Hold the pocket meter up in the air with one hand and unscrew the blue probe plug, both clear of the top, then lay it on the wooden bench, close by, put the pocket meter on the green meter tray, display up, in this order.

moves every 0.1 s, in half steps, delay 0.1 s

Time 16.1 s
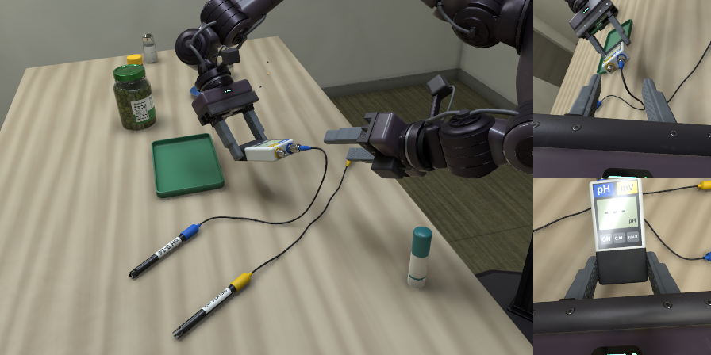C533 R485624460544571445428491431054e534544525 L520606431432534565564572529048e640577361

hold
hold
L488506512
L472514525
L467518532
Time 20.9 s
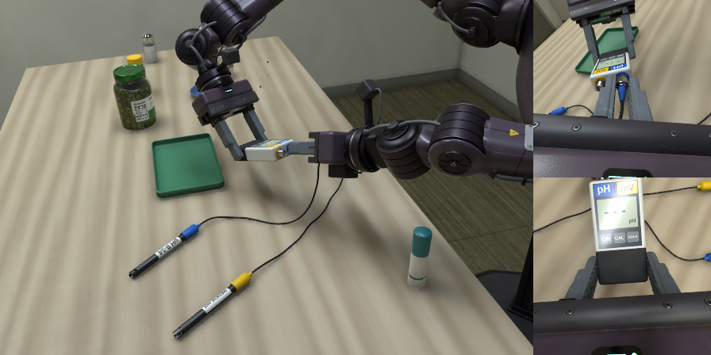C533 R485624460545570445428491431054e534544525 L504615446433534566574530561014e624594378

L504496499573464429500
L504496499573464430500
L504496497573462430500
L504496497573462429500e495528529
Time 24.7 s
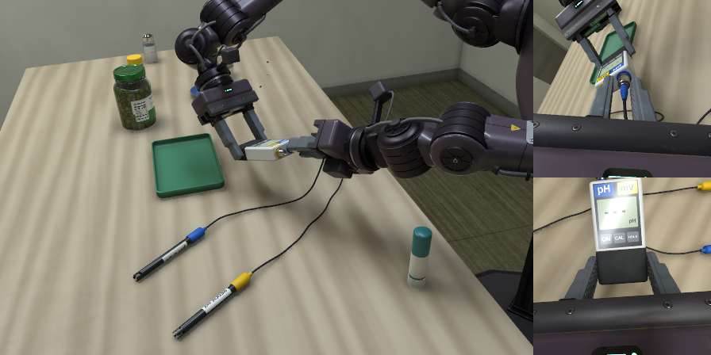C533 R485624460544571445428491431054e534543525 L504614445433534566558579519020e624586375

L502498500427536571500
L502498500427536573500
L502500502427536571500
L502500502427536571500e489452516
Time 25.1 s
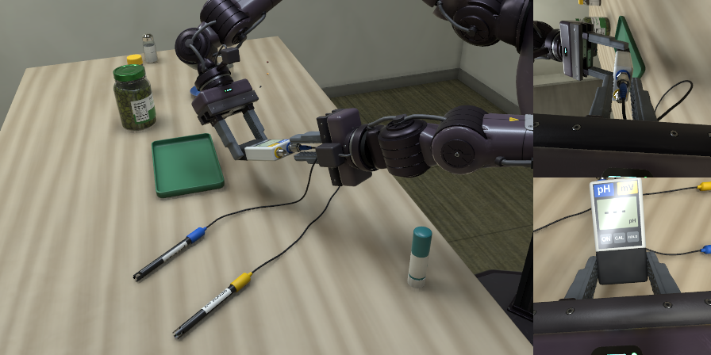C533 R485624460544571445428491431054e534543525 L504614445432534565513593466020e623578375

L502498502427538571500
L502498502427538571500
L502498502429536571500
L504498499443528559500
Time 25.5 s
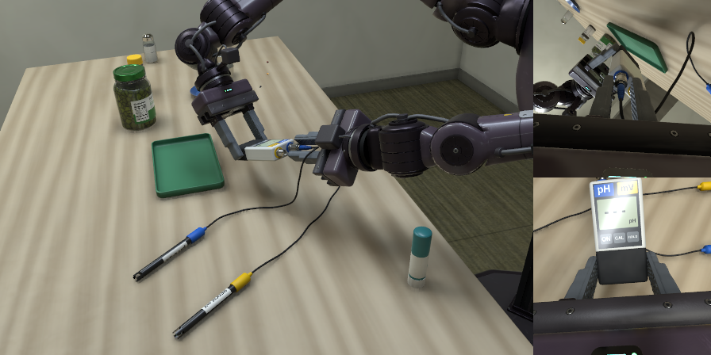C533 R485624460544571445428491431054e534544525 L503615446433534566455551427020e621567379

L502496500471514529500
hold
L504498499500500500500
L504498501500500500480
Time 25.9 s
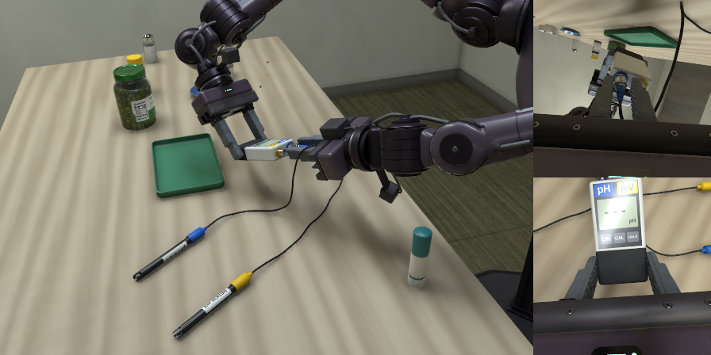C533 R485624460544571445428491431054e534544525 L503615446432534565436516425020e621563381

hold
hold
hold
L502498498
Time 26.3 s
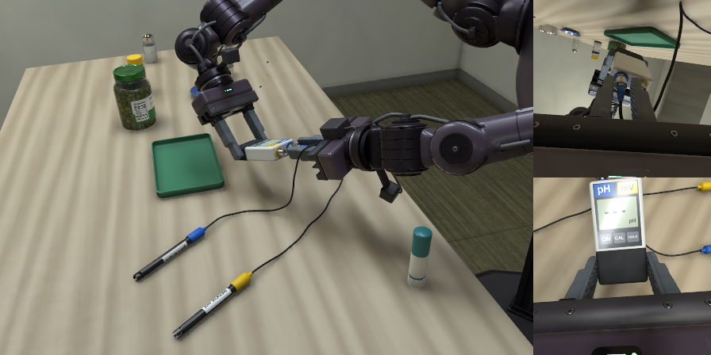C533 R485624460544571445428491431054e534543525 L504615446432534565436516425014e621563381

hold
L502498498514492487500
L502498500543478458500
L504498499566466436500e504534487
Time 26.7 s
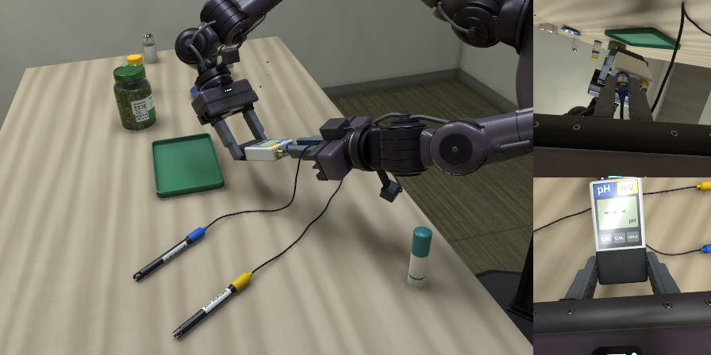C533 R485624460544571445428491431054e534544525 L504615446433534566441529425014e621566379

L504498499573462429500
L504496499573464429500
L504496499573464430500
L504498499573462430500
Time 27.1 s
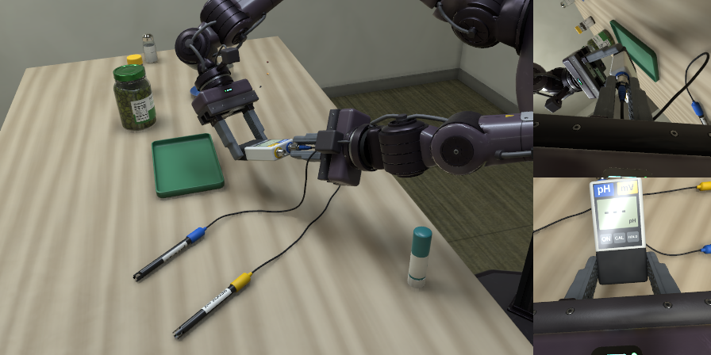C533 R485624460544571445428491431054e534544525 L504615446433534566492585448014e623575376

L504498499573464429500
L502498500573464429500
L502496500573464429500e499542508
L504496499573464429500
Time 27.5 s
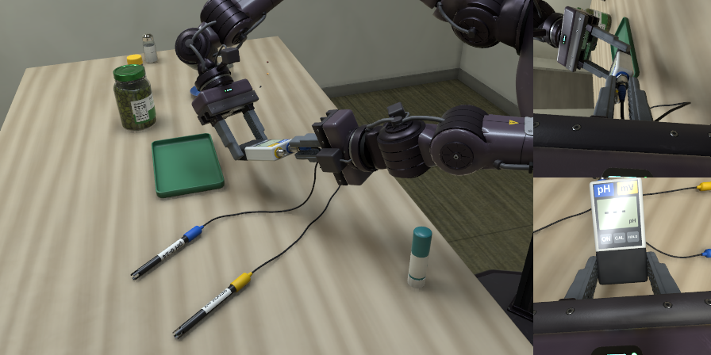C533 R485624460544571445428491431054e534544525 L504615446433534566550587506014e624586376

L504496499571464429500
L504498499571464431500
L504496499573462430500
L504496497573462429500
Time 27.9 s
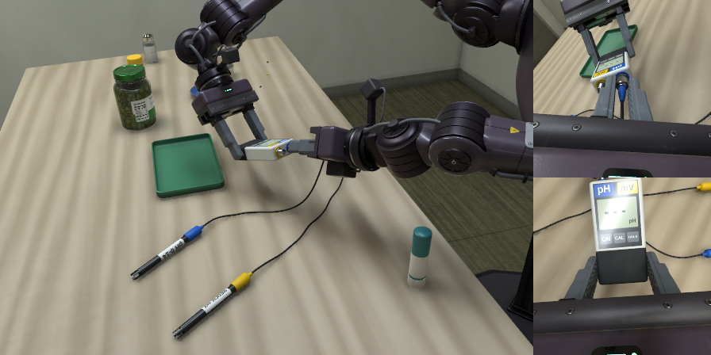C533 R485624460545570445428491431054e534544525 L504615446433534566573541554014e624594377

L504496497573464429500e494534523
L504496499573464430500
L504496499573464430500
L504496497573464429500
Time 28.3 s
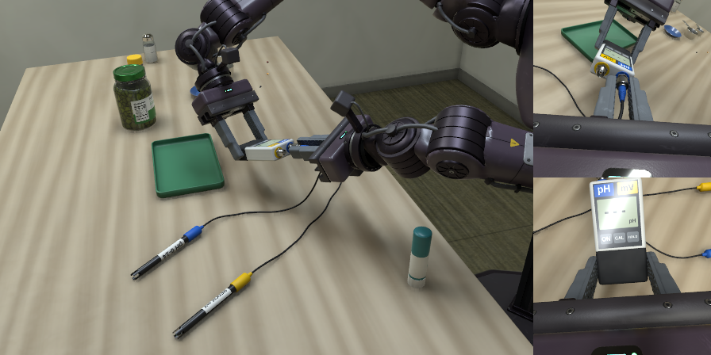C533 R485624459545570445428491431054e534544525 L504615445433534566550456574014e623605384

L504496497573464429500e493526532
L504496499573462430500
L504496497573462430500
L504496497559470443500
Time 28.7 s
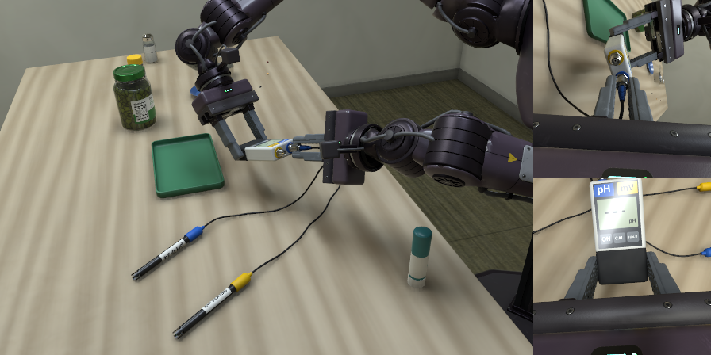C533 R485624459544570445428491431054e534544525 L504615445432534566501411547014e623610389

L504496497530486473500
L504496497509496492500
hold
L504494499498500502500
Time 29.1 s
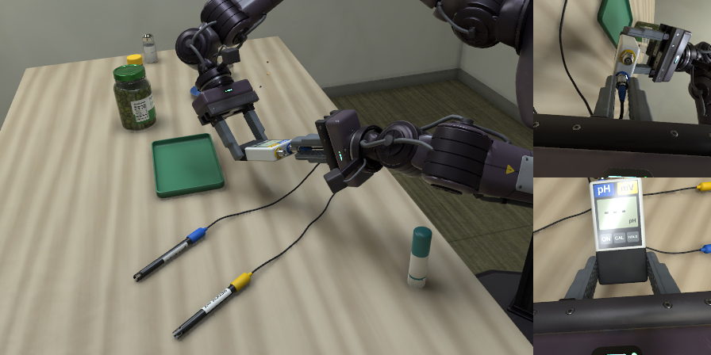C533 R485624459544571445428491431054e534544525 L504615445433533566471406518014e622613393

hold
L504494499498500502510
L504496497498500502506
hold
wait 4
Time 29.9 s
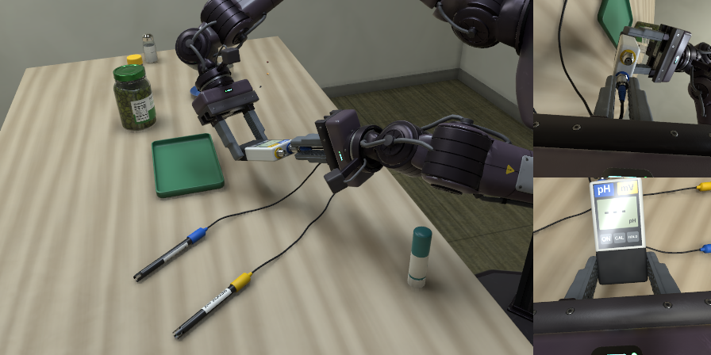C533 R485624459544571445428491431054e534544525 L504615445433533566471406518014e622613393

hold
hold
L503496504
L503496504484508515500
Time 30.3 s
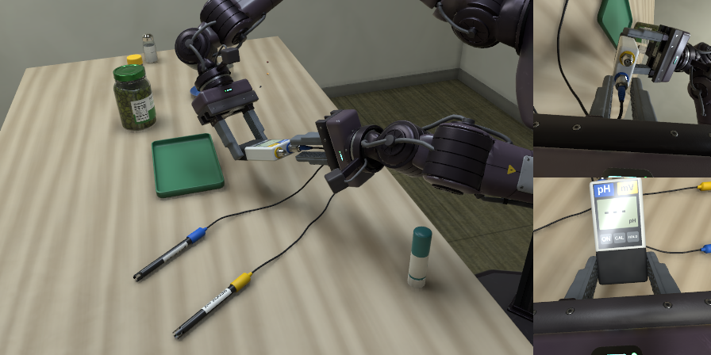C533 R485624460545571445429491431054e534544525 L504614445432533566472406519020e622613393

L502496502457522544500e500476476
L504496499436532566500
L504498499427536571500
L504498499427536571500
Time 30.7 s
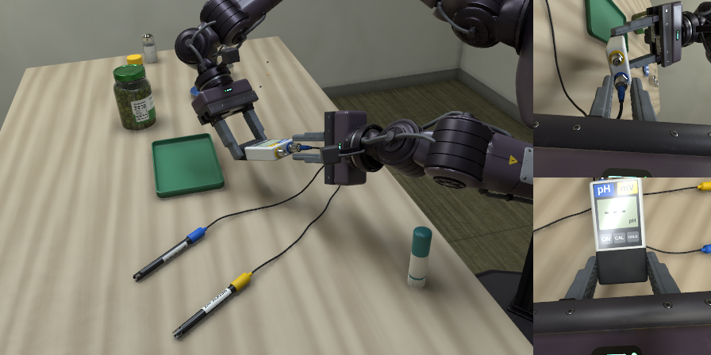C533 R485624460544571445429491431054e534544525 L504614445433533566518421559020e623608387

L504498499427536571500
L504498499427536571500
L504498501427536573500e500456474
L504498501427536573500
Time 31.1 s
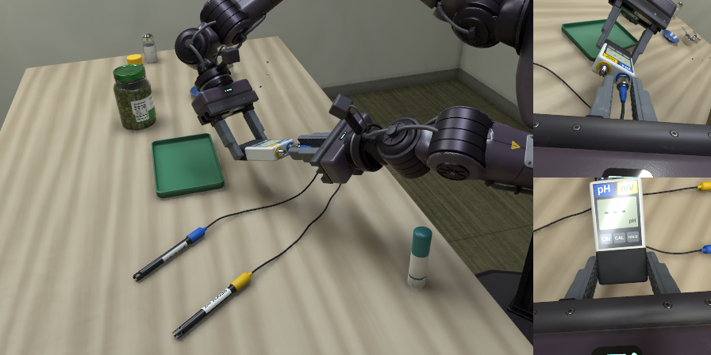C533 R485624460544571445429491431054e534544525 L504614445433533566561476575020e624603382

L504498499427536571500
L502498502427536571500
L502498500427536571500
L504498499427536571500
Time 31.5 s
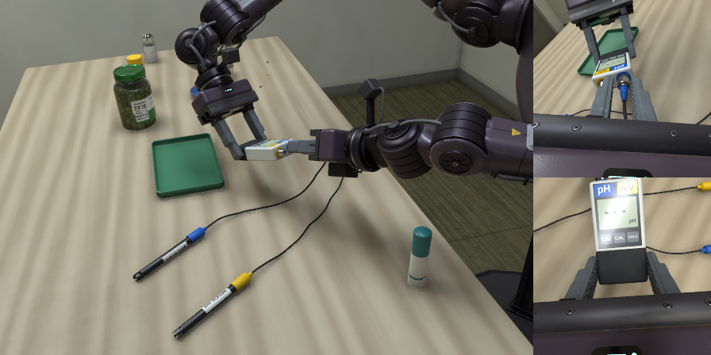C533 R485624460544571445429491431054e534543525 L504614445433534566569559541020e624591376

L504498499427536571500
L504498501427536573500e493448497
L502498500427536573500
L502498500427536571500
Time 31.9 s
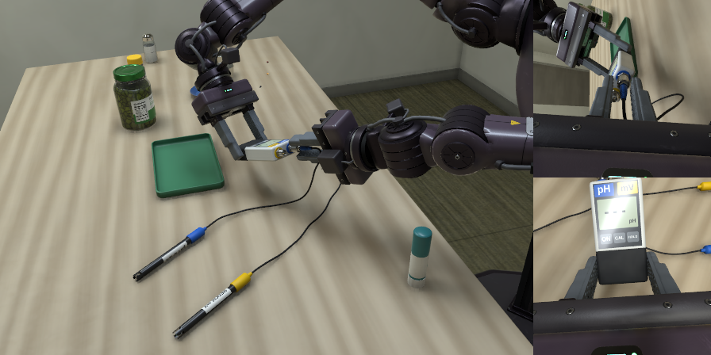C533 R485624460544571445428491431054e534544525 L504614445433534566534593488020e624583375

L502498502427536571500
L503500504427536571500
L502498502427536571500
L502498502427536571500
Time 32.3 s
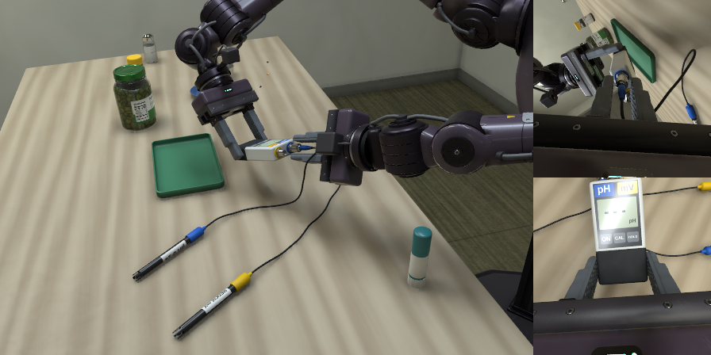C533 R485624460544571445428491431054e534544525 L504615445432534565475573436020e623573376

L502498502429536571500e488462524
L502498502441530559500
L502498500471516529500
L504498499493504507500
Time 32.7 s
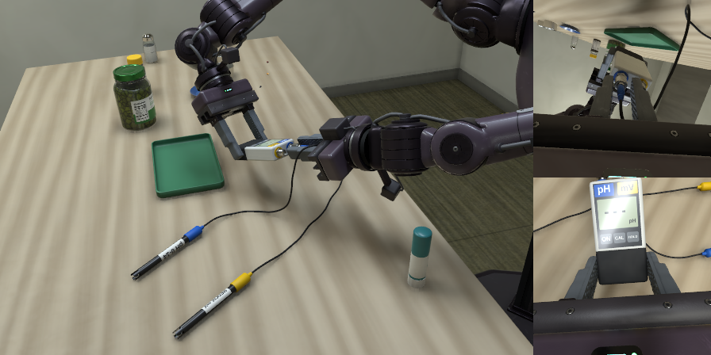C533 R485624460544571445428491431054e534543525 L504615446432534565436517425020e621564380

hold
L504498499500500500480
hold
hold
hold
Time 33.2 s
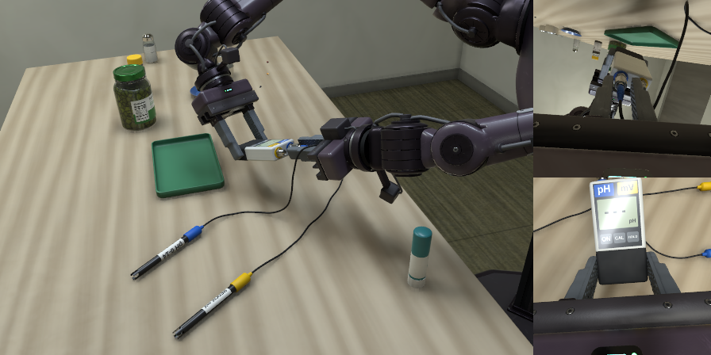C533 R485624460544571445428491431054e534544525 L504615445432534566435516425020e621563381

hold
hold
L502498500514492485500
L502498500543476458500
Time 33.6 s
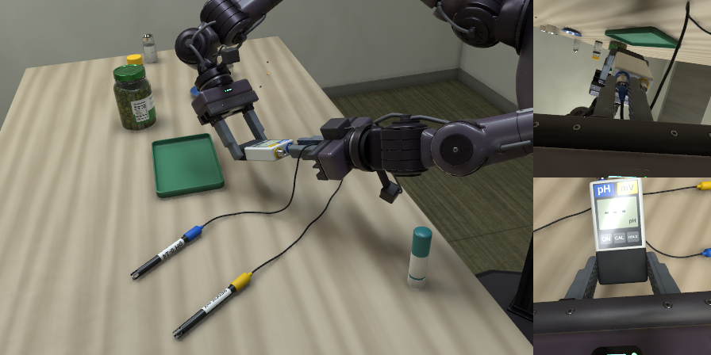C533 R485624460544571445428491431054e534544525 L504615446433534566435516426014e621563381

L502498500566466436500
L504498499573464429500
L504498499573462429500e503544491
L504498499571462431500
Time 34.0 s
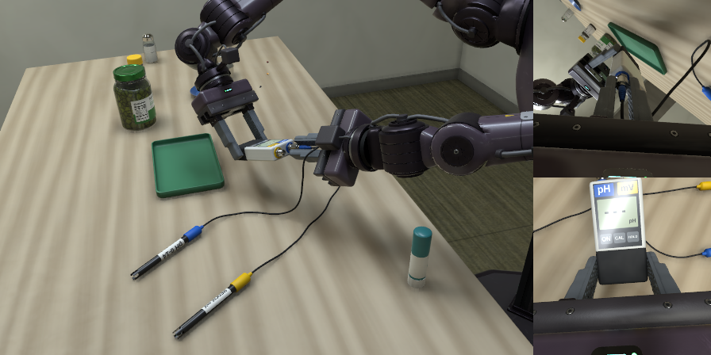C533 R485624460544571445428491431054e534544525 L504615445433534566477575438014e623573376

L502496500573464430500
L502498500573464429500
L504496499573464429500e497544505
L504496499573464429500
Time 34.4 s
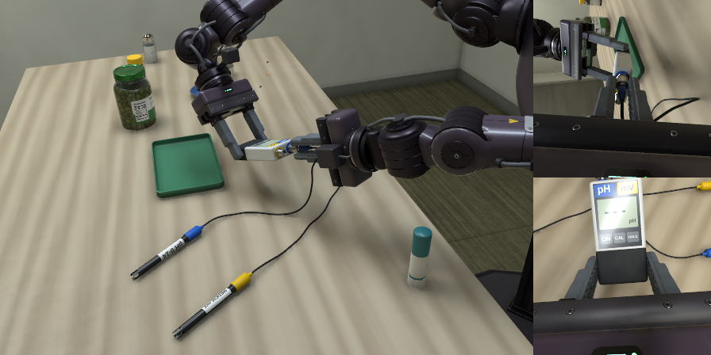C533 R485624460544571445428491431054e534544525 L504615445433534566530594482014e624581375

L504496499573464429500
L502496500573462429500
L502498500573462430500
L504496499573464430500e499538516
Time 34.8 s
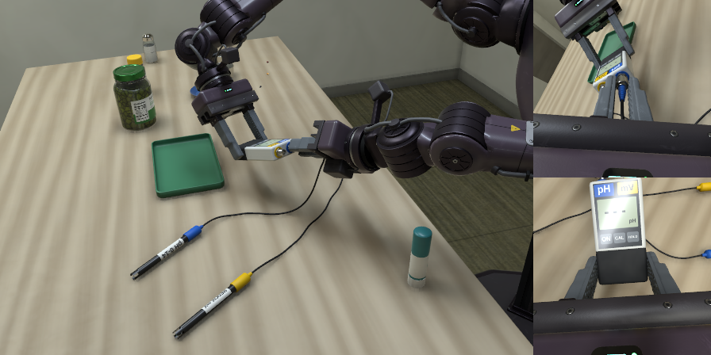C533 R485624460545570445428491431054e534544525 L504615445433534566570557543014e624591377

L504496499573464429500
L504496499573464429500
L504496499573464430500
L504496499573464430500
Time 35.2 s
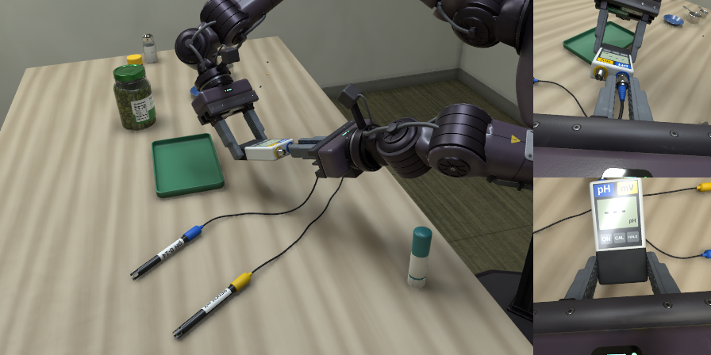C533 R485624460545570445428491431054e534544525 L504615445433534566560473575014e624603382

L504496497573464429500
L504496499573464429500
L504496499573462430500e491526532
L504496497573462429500
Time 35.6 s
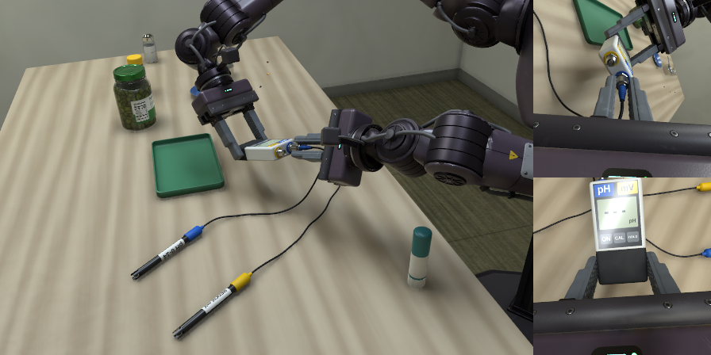C533 R485624459545570445428491431054e534544525 L504615445433534566516420558014e623609388

L504496497559470443500
L504496497530486473500
hold
hold
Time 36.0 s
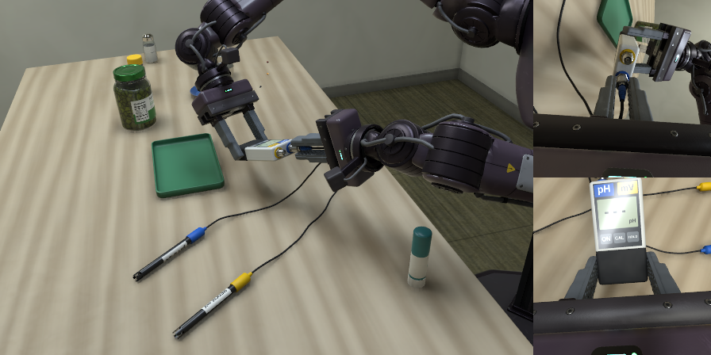C533 R485624459544571445428491431054e534544525 L504615445433534566472406519014e622613393

hold
hold
hold
L504496499498500502510
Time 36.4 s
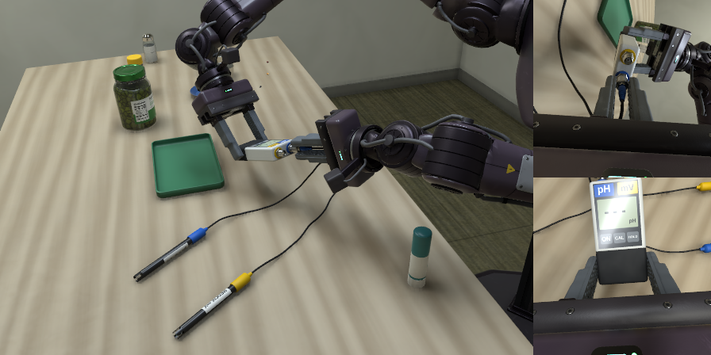C533 R485624459544571445428491431054e534544525 L504615445433533566472406519014e622613393

L504496499498500502506
hold
hold
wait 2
L502496502486506515500
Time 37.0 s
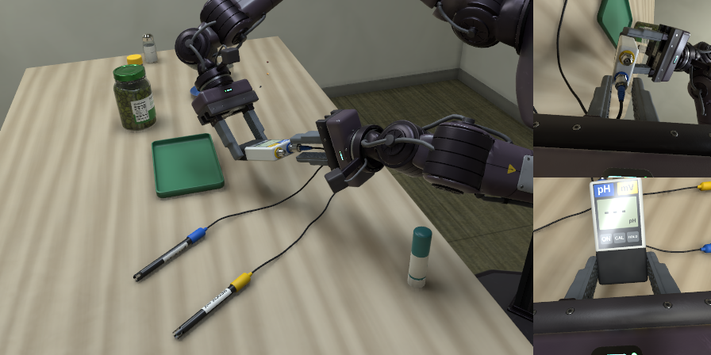C533 R485624460544571445428491431054e534544525 L504614445433533566472406519020e622613393

L502496502457520544500
L504496499434532564500
L504498499427536571500e500462464
L504498499427538571500
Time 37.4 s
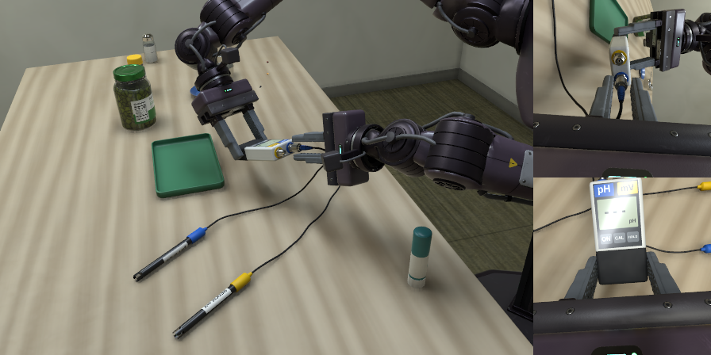C533 R485624460544571445429491431054e534543525 L504614445432533566511416554020e623608387

L504498499427536571500
L504498501427536571500
L504498501427536571500
L502498502427536573500
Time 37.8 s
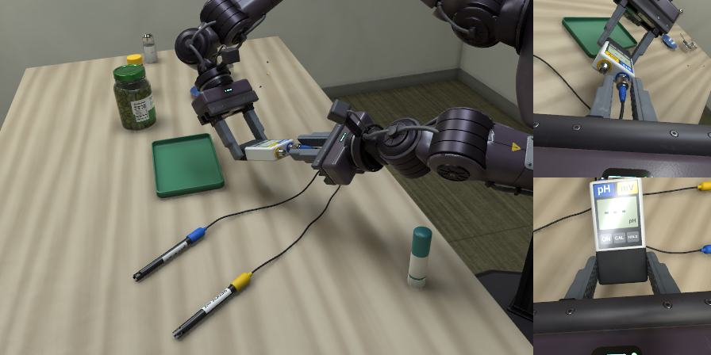C533 R485624460544571445429491431054e534543525 L504614445433534566557466575020e624603382

L504498499427536573500
L504498499427536571500e497450482
L504498499427536571500
L504498501427536571500
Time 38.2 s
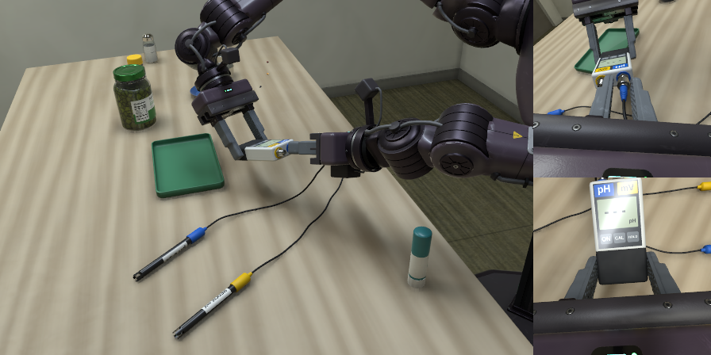C533 R485624460544571445429491431054e534544525 L504614445432533566572551547020e624591376

L502498502427536571500
L502498500427536571500
L502498500427536571500
L502498500427536571500e493454507
